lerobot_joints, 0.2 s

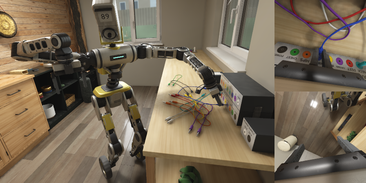R joints -5 108 26 121 -64 97 -142, 314 -344 260, 0 0 -100, 0 100 0, 110. L joints 84 51 -100 73 63 -66 78, 586 420 41, 33 33 -89, -72 70 -1, 12. Torso joints 352. Base. Camera 1064 -433 507, -80 47 -38, 53 85 -6
{"right_j1.pos": -5.4, "right_j2.pos": 108.0, "right_j3.pos": 26.0, "right_j4.pos": 120.8, "right_j5.pos": -64.1, "right_j6.pos": 97.3, "right_j7.pos": -142.5, "right_grip.pos": 100, "left_j1.pos": 84.0, "left_j2.pos": 50.6, "left_j3.pos": -100.0, "left_j4.pos": 72.9, "left_j5.pos": 62.7, "left_j6.pos": -66.1, "left_j7.pos": 78.1, "left_grip.pos": 11, "t1.pos": 351.8, "forward.pos": 0.0, "left.pos": 0.0, "turn_left.pos": 0.0}

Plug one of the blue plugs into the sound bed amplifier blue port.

{"right_j1.pos": -5.7, "right_j2.pos": 108.3, "right_j3.pos": 26.1, "right_j4.pos": 120.7, "right_j5.pos": -64.0, "right_j6.pos": 97.0, "right_j7.pos": -142.5, "right_grip.pos": 100, "left_j1.pos": 83.4, "left_j2.pos": 48.8, "left_j3.pos": -99.1, "left_j4.pos": 66.6, "left_j5.pos": 64.4, "left_j6.pos": -64.6, "left_j7.pos": 73.6, "left_grip.pos": 0, "t1.pos": 351.8, "forward.pos": 0.0, "left.pos": 0.0, "turn_left.pos": 0.0}
